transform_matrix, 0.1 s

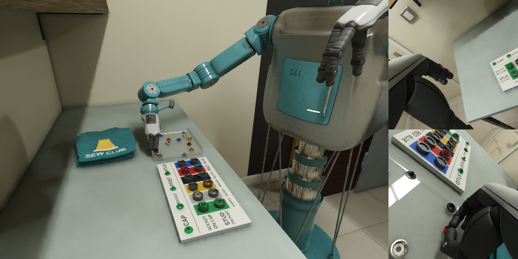R 562 -272 6, 1 4 -100, 45 89 4, 0, tips 18 37 106, 19 52 108, 7 43 74. L 398 222 349, 0 0 -100, -100 0 0, 96, tips 15 12 123, 21 -106 124, 4 -106 125. Base. Camera 866 431 429, -51 -76 -41, -83 56 0
right matrix: -0.895 0.446 0.012 0.562 0.446 0.894 0.037 -0.272 0.006 0.038 -0.999 0.006; gripper: 0.000; thumb: 0.018 0.037 0.106; index: 0.019 0.052 0.108; middle: 0.007 0.043 0.074
left matrix: 0.000 -1.000 0.000 0.398 -1.000 0.000 0.000 0.222 0.000 0.000 -1.000 0.349; gripper: 0.096; thumb: 0.015 0.012 0.123; index: 0.021 -0.106 0.124; middle: 0.004 -0.106 0.125
base: 0.000 0.000 0.000

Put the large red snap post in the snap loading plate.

right matrix: -0.895 0.446 0.012 0.559 0.447 0.894 0.037 -0.263 0.005 0.038 -0.999 0.024; thumb: 0.018 0.038 0.105; index: 0.019 0.051 0.106; middle: 0.007 0.043 0.071
